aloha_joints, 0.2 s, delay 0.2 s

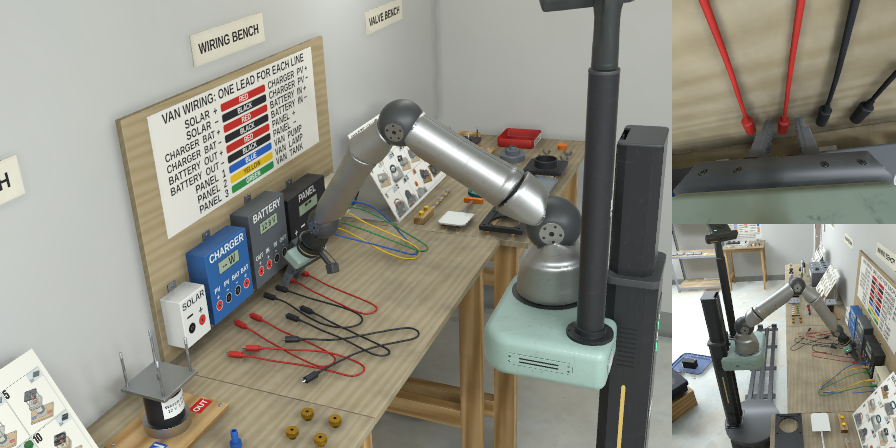R joints -9 51 -12 96 16 0 1, 712 -29 16, 56 -13 -82, 22 98 0, 30. Torso joints 489. Base. Camera -273 1567 951, 43 -81 -39, -90 -44 -8
[-0.156, 0.882, -0.215, 1.682, 0.277, -0.007, 0.014, 0.28, 0.489, 0.000, 0.000, 0.000]

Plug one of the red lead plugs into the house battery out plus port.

[-0.156, 0.881, -0.215, 1.682, 0.277, -0.007, 0.014, 0.00, 0.489, 0.000, 0.000, 0.000]
